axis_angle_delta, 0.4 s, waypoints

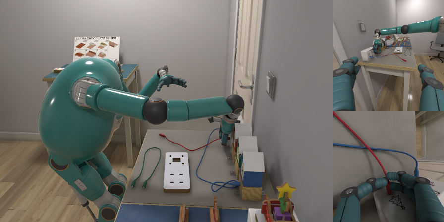R 629 -207 30, -7 50 -86, 15 86 49, 0, tips 0 -11 130, 12 3 132, -12 9 131. L 404 185 147, 25 -97 -7, -96 -24 -13, 126, tips 0 75 145, 12 -74 147, -12 -74 147. Base. Camera 430 -1385 623, -3 93 -37, 100 3 -2

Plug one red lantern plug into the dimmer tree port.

right position: -0.1 -0.1 0.0; rotation: -0.44 0.84 -0.33 0.2; gripper: 1.1; thumb: 0.0 -0.6 0.1; index: 0.0 1.3 -0.1; middle: 0.0 0.6 0.0
left position: 0.0 0.0 0.0
base: 0.0 0.0 0.0
